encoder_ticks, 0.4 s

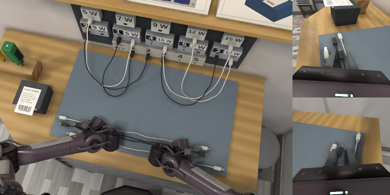R joints 29 32 -84 90 0 -108 -40, 397 -239 27, 28 -77 -57, -94 -34 0, 30. L joints 27 35 -77 90 -9 -106 -36, 409 263 28, 27 77 -58, 94 -33 -1, 31. Torso joints 840. Base. Camera 149 -68 1202, 35 7 -93, 21 -98 0
2383,2417,1089,3071,2048,818,1591,30,2352,2443,1176,3070,1941,845,1634,31,840,0,0,2048

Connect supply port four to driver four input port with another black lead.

2383,2417,1089,3071,2048,818,1591,17,2352,2443,1176,3070,1941,845,1634,31,840,0,0,2048
